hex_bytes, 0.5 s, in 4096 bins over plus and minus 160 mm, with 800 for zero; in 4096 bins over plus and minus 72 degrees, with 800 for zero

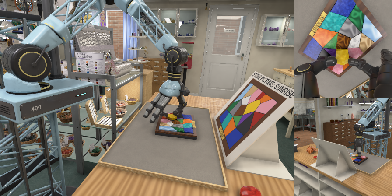R 123 335 802, -3 100 -1, -88 -2 -47, 30, tips 0 -29 158, 30 114 166, 0 24 161, -30 114 166. Camera 383, 1 30 95, 100 -4 0

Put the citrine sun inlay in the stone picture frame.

7FF80286A8007FF80EE70800800800800800800800800800800800800
